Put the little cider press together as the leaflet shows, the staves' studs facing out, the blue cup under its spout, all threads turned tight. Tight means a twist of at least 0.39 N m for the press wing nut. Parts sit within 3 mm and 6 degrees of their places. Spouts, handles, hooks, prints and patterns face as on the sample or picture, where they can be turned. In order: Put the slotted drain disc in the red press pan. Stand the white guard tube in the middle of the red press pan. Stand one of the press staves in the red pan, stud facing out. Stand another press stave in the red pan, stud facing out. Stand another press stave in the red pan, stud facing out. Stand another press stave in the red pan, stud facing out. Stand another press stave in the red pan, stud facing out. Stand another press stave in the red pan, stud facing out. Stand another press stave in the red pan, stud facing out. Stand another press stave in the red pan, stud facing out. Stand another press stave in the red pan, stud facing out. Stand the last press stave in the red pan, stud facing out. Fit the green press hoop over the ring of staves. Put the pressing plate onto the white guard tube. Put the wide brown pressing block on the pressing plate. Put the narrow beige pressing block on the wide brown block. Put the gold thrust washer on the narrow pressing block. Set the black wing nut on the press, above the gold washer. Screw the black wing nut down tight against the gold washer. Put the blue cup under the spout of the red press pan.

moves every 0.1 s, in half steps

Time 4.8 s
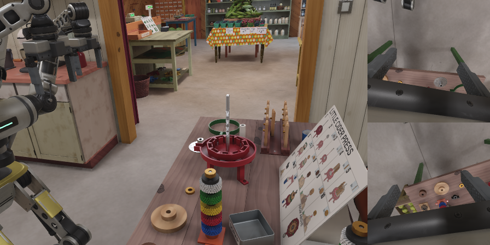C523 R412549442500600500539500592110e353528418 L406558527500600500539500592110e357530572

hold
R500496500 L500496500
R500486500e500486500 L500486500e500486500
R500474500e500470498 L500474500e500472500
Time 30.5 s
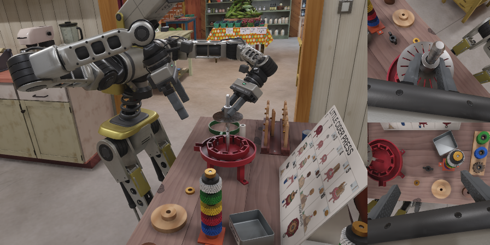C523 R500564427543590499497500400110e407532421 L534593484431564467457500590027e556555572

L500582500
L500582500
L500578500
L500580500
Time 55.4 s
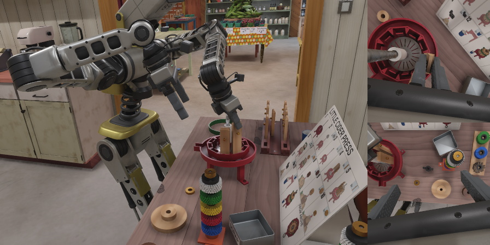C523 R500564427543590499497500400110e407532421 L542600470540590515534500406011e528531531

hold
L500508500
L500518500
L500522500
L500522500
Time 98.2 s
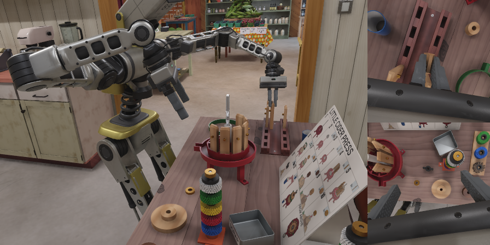C523 R500564427543590499497500400110e407532421 L592613546494591458401500515011e549547621

L414448456500494500500e484470523
L401454450500494500500
L398454449498494501500
L397454448499494503500
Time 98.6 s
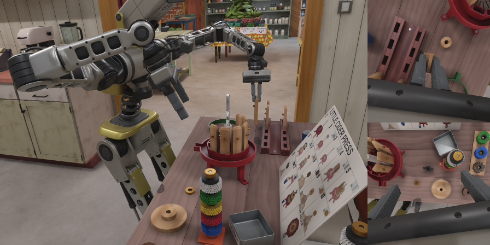C523 R500564427543590499497500400110e407532421 L573604537496591458401501511011e546541625

L399454444501494502500
L399460437500494500500e510460465
L402468430498494501500e516454447
L408476424499492503500
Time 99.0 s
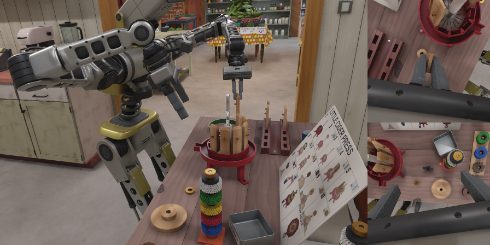C523 R500564427543590499497500400110e407532421 L548594521498591458400501506011e548533617

L411482417499492503500
L415490410500494500500
L419494405500494500500e506456377
L422498405498492501500e494460373
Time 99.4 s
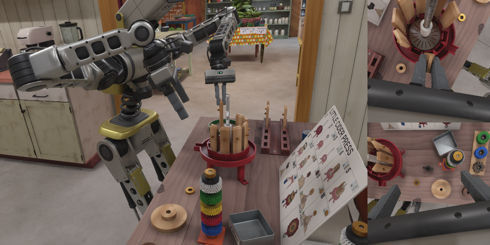C523 R500564427542591499497500400110e407532421 L532592503500591458400500501011e551523593

L426498407498492501500e484470377
L437500417498494501500e480482392
L451504432498496501500e479492413
L483508459
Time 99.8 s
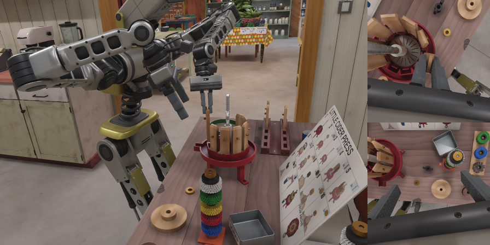C523 R500564426543590499497500400110e407532421 L517593484501591458400500497011e547518569

L511512483
L515510497500500500500
hold
hold
hold
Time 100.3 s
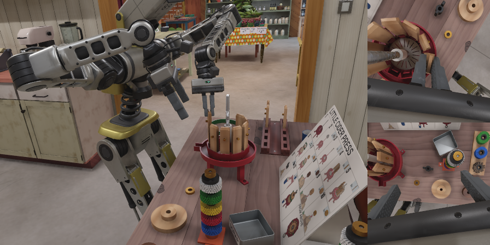C523 R500564427543590499497500400110e407532421 L519594483501591458400500497011e548520567

L501506502
L501514502
L501516502
L500516500
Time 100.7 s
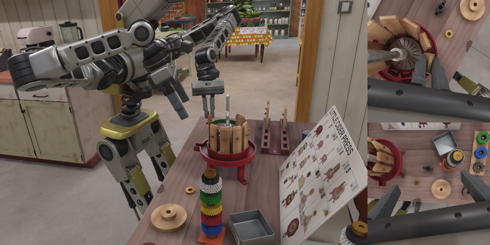C523 R500564427543590499497500400110e407532421 L519597483501591458400500496011e548521567

L500516500
L500514500
hold
hold
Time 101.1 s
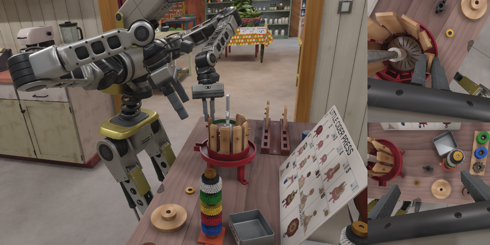C523 R500564427543590499497500400110e407532421 L519600483501591458400500497011e548522566

hold
L500510500
L500520500
L501522502
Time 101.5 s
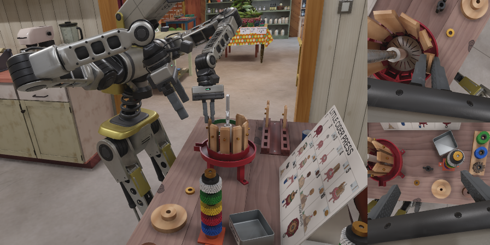C523 R500564427543590499497500400110e407532421 L519602483501591458400500497011e549523565

L500520500
L500514500
L500510500
hold
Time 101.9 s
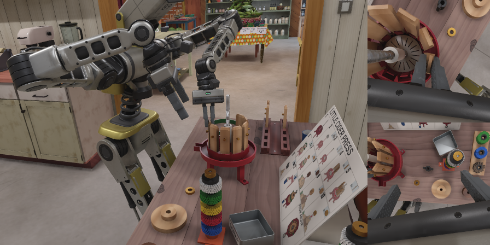C523 R500564427543590499497500400110e407532421 L519605483501591458400500497011e549525564

L501502502500500500513
hold
hold
hold
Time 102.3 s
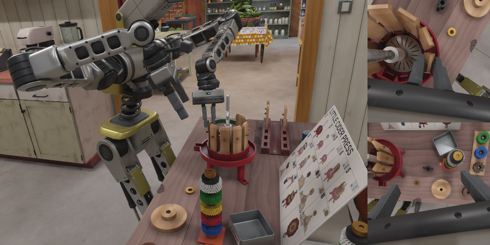C523 R500564427543590499497500400110e407532421 L519605483501591458400500497024e549525565

hold
hold
L500498500
L500488504
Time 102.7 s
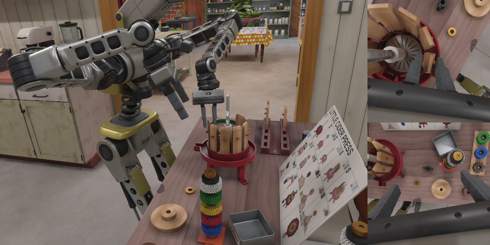C523 R500564427543590499497500400110e407532421 L519605484501591458400500497024e549525565

L501476513
L510466530e500476540
L525464546500502500500
L551482564500506500500
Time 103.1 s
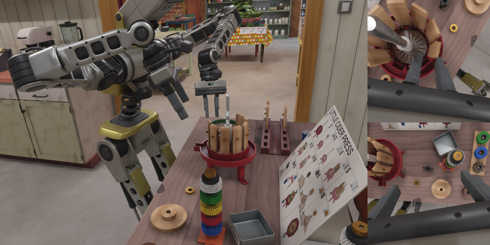C523 R500564427543590499497500400110e407532421 L523598491501590457400500498024e550521574

L572504577500510500500
L580516584501512502500
L580518584500512500500e502534610
L583518584502510499500
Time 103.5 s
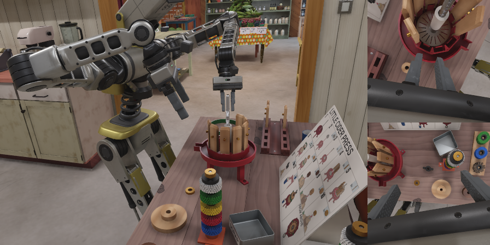C523 R500564427543590499497500400110e407532421 L541601510497590457400500506024e553528598

L583516584502510499504
L583518584502512499500
L582518585500512500500
L582516585500510500500e474532567
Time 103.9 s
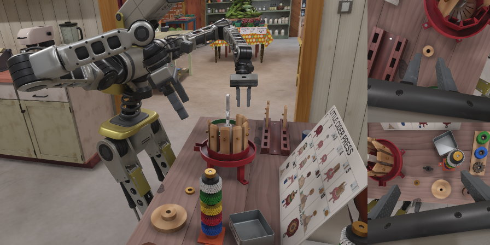C523 R500564427543590499497500400110e407532421 L560605529493590458401499514028e549538619

L583516584502510499500e476524551
L585516583502512499500e480522539
L582518583500512500500e485524529
L582516583499512498500e490518518
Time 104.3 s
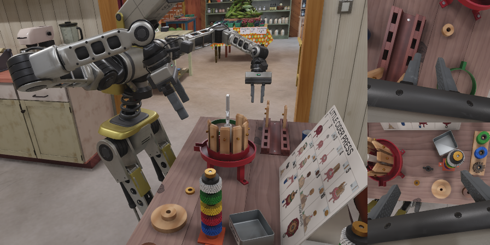C523 R500564427543590499497500400110e407532421 L578609548490590458402499522028e544543628

L579516582501512497500
L567518571502510499500
L553518556502506499500
L533520533502504499500
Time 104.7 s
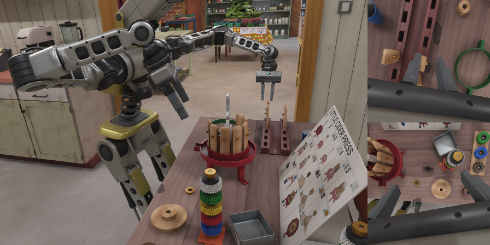C523 R500564427543590499497500400110e407532421 L592612562488590459404500528028e544546629

L516522514
L505516504
L501506502
hold
hold
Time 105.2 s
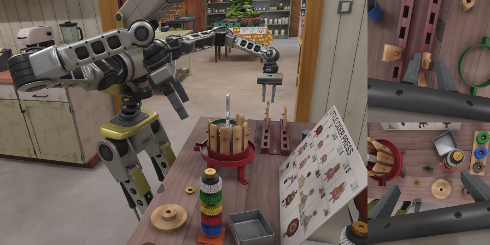C523 R500564427543590499497500400110e407532421 L593615563488591460404500528028e544547628

L501516497
L501534497499498498500
L500544500
L500540500
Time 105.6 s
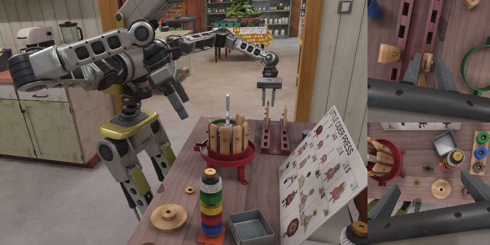C523 R500564427543590499497500400110e407532421 L593621563489591459404500528028e545549628

L500524500
L500510500500500500481
hold
hold
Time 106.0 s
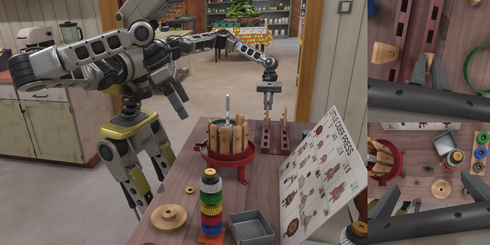C523 R500564427543590499497500400110e407532421 L593625563489591459404500528011e546550627

L500500500500500500497
hold
L500500500500500500497
L500498500
L500486500
L499472498
L494454494e494478506
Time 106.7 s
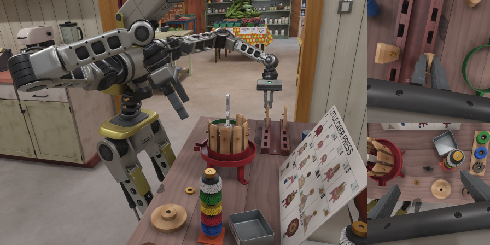C523 R500564427543590499497500400110e407532421 L593623563489591459404500528011e545549628

L484440486
L458444461500506500500
L431460438500510500500
L418466425501510502500
